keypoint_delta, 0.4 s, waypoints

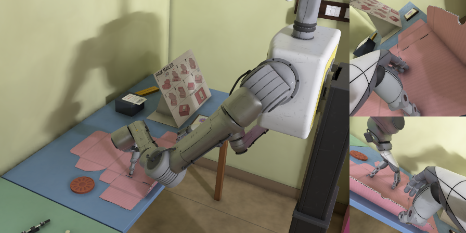R 79 936 1340, -39 91 14, -80 -41 43, 47, tips 13 19 134, 25 83 136, 6 83 136, -11 83 131. L -123 1034 1344, -1 100 3, -31 3 -95, 99, tips 9 7 134, 25 -108 135, 7 -109 135, -11 -109 131. Base. Camera 1051, 2 51 86, 100 -3 0

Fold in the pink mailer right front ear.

R553509553553507467526520515t498490500i500510500m500510500r500512500 L499518498508501514499501486t502485503i500500500m497497501r500500500
